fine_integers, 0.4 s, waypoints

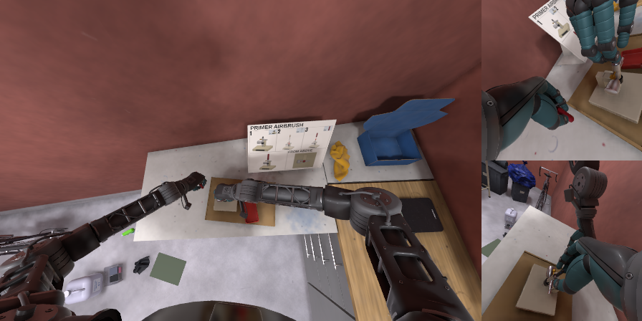R 343 93 148, -1 1 -100, 15 99 1, 21, tips 15 29 124, 23 65 125, 6 65 125, -10 40 66. L 399 228 94, 0 -1 -100, -88 48 -1, 6, tips 14 -37 124, 24 -57 125, 6 -57 125, -11 -43 56. Base. Head 6 69. Camera 216 6 970, 36 4 -93, 11 -99 0
34346,9268,14769,-2299,-31276,-87,2123,1505,2867,12408,2347,6484,12484,609,6496,12517,-1039,4049,6589,39915,22821,9422,16024,-26933,176,558,1445,-3657,12413,2391,-5731,12486,587,-5698,12487,-1072,-4332,5554,0,0,0,1061,11991

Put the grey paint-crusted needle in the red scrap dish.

34371,9290,14808,-2298,-31281,-96,1208,1505,3367,12408,2347,6184,12484,609,5996,12517,-1039,4048,6599,39911,22823,9427,16024,-26932,177,0,1542,-4789,12089,2236,-5153,12313,554,-5153,12209,-1024,-4286,5593,-2,20,-1,1064,11991
